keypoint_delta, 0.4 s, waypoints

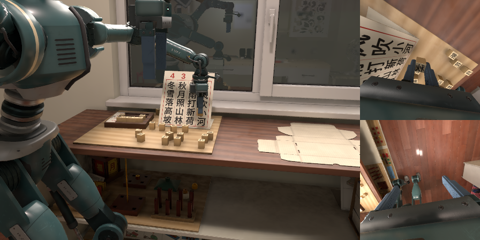R -46 86 643, 0 100 0, -12 0 -99, 110. L 87 370 1403, -1 100 0, 11 0 -99, 23. Base. Camera 478, 0 28 96, 100 0 0

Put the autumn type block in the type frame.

R500500500 L405493523511500529489500469 B500500500
